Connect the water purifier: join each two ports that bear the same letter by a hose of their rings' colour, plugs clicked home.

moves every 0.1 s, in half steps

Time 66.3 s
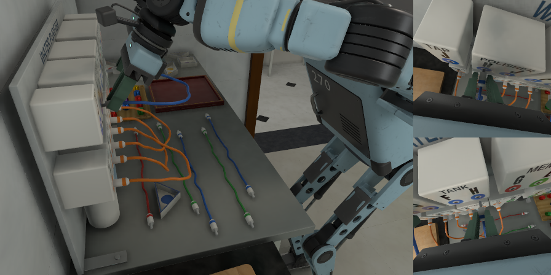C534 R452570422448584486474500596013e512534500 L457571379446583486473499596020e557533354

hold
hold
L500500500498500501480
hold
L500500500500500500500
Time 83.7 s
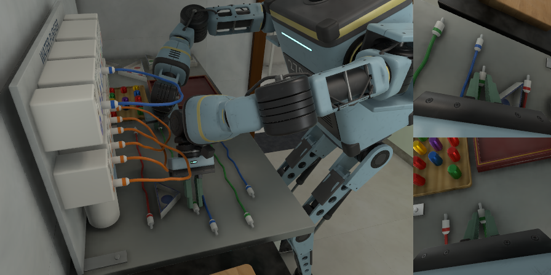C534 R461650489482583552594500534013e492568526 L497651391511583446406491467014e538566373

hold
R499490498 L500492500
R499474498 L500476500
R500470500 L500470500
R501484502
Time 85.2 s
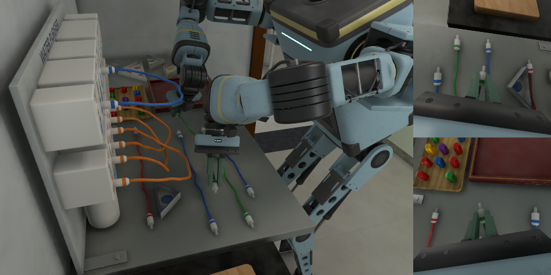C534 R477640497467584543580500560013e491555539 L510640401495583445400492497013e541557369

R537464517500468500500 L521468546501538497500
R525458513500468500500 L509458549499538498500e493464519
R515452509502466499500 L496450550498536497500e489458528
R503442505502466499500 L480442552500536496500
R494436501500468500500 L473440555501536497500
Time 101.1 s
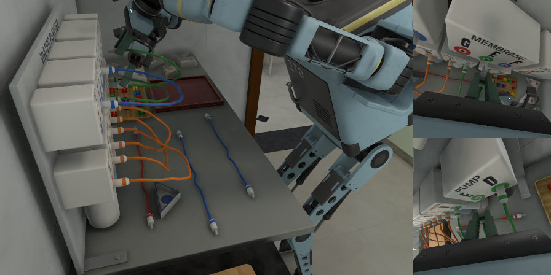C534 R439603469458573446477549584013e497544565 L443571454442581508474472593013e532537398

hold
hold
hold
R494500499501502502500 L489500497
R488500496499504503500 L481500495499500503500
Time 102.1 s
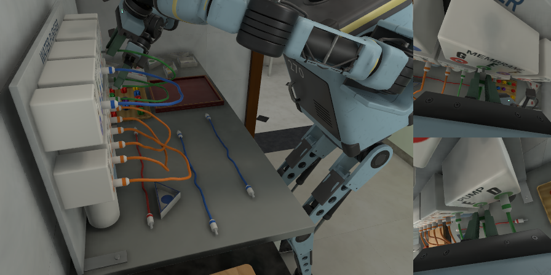C534 R434602468457573446477548584013e495546562 L438571453441581508475472593013e530538402

R472504496 L472506489499500503500
R468506498499502503500 L468510487
R464508499 L466512483
R454510498 L458516481499498506500
R454512498 L453518477
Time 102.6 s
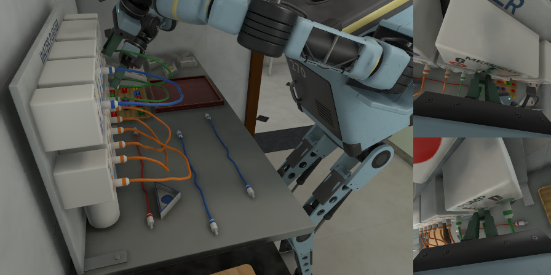C534 R432602467458573446476549584013e494548560 L436571453441580509476472593013e529540404

R452512499499504506500 L453518477
hold
R465510500 L470514486
R482506502500506504500 L483510492499496503500
R494504501e506482506 L496504498
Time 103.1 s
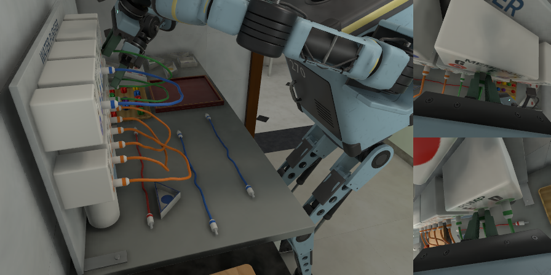C534 R432602467458573446476549584013e494548561 L435571452441580509476472593013e529540404

R504502502499504503500e505482504 L504500500500498500500
R506500501 L506500501
hold
hold
R503498501500500500500 L503498501500500500500 B500500500
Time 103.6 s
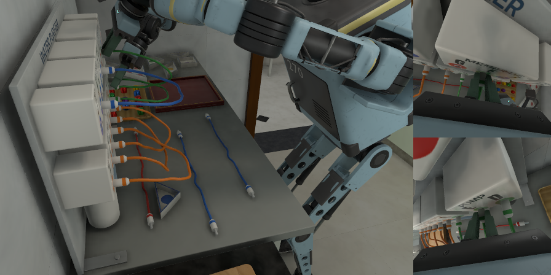C534 R432603467456572446477549584013e495545562 L435571452441580508475472593013e530539402

hold
hold
hold
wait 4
R503498501500500500510 L503498501500500500510
R503498501500500500508 L503498501500500500508
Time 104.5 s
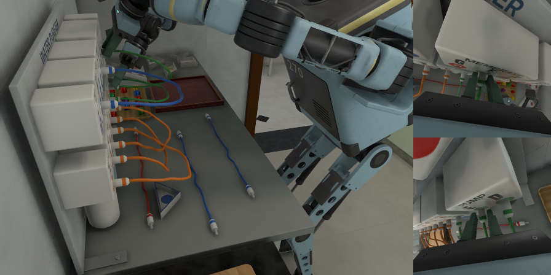C534 R433602467457572446477549584021e495545562 L435571453441580508475472593023e529539402

hold
R508490509502500499500 L511490498
R522474524502500496500 L528470497
R544462536501506497500 L556462491499494498500
R567466541502512499500 L583472486499486498500
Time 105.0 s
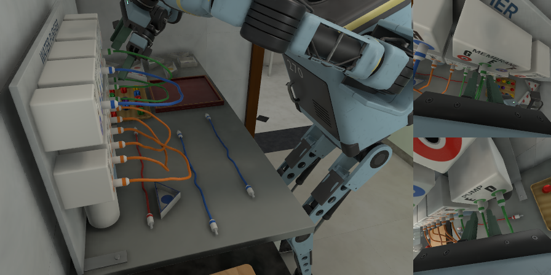C534 R440596473456573448480548585021e498542567 L444565451441580506472473592021e532535398

R583476538504518500500 L598488479499480498500
R588486532507522500500e529462531 L600502476499476498500
R589492530507522500500e526468526 L603508476499476498500
R589492530504522500500e523476521 L604510478499476498500
R590494531504522500500e514492519 L604512478498474497500
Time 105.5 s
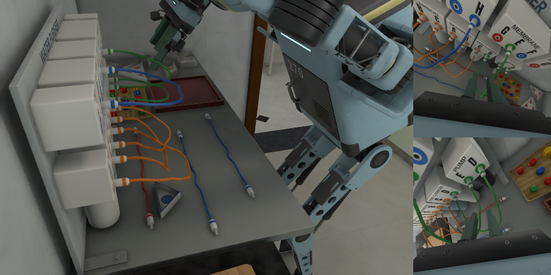C534 R464593482447575461497544590021e505533577 L472565446441581493453474584021e542527384

R590496531506522499500e508498514 L604514478498474497500
R583504528506524499500 L597524475499474498500
R574518525506524499500 L589544466498472497500
R558532518506524499500 L574560459498474497500
R542548511506522499500 L555576456499474498500e505514478
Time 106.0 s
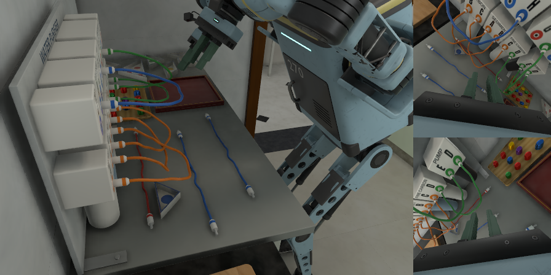C534 R483597489440577478517539590021e505532576 L496576437446581478434476571021e548524377

R525560506506520499500 L537588454499476498500e499524479
R513564502505520497500 L524592452498478497500e493532481
R508568502505518497500 L520594452498480497500
R507566500503518498500 L518594453499480498500
R507568500503518498500e474532446 L519594455501480497500
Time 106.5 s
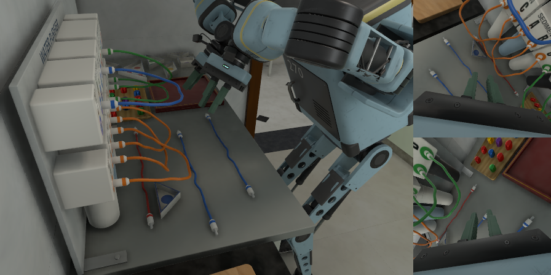C534 R487614490439579492534535587021e497538562 L503601425453582466421478556021e546533371

R509566499504518500500 L519594455501480497500
R509566499506518499500 L521594454499480498500
R510566501505518497500 L522596456499480498500
R500564500503520498500 L511590453500478500500e493550488
R488562496505522497500 L498588447499474498500
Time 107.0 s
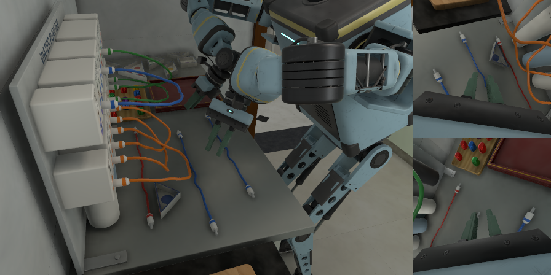C534 R488632490440580506549531581021e492550548 L507626412462582457411479539021e544548367

R466554491506526494500 L479574443499470498500
R443542484506530494500e495526458 L459558441501466497500
R426530480506532494500 L439540444501466497500
R416518479504532495500 L427524446501466497500
R411512478504532495500 L419516449501464497500
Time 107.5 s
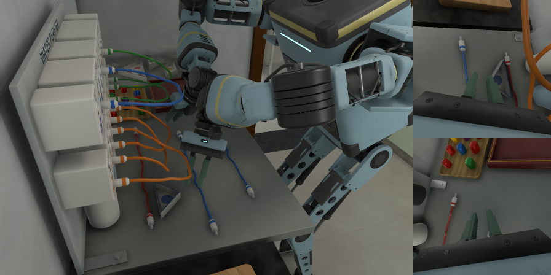C534 R470641485449582527572523565021e490558538 L493639396480583447402482509021e542558367

R407508475506532494500 L417512453499464498500
R411506475503530493500 L420512458499466498500
R419506475503528493500 L425508462501470497500
R432506478502524496500 L439506470502476499500
R446504482501518497500 L451506474500480500500
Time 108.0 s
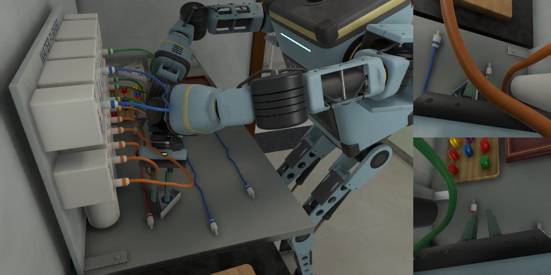C534 R449644478463583542588517545021e492566523 L474642386497583444403484481021e535564376

R459502488501514497500 L462504481500484500500
R471500492502510499500 L474502488500490500500
R483500496 L483500492502494499500
R491500496500502500500 L490500495502496499500
hold
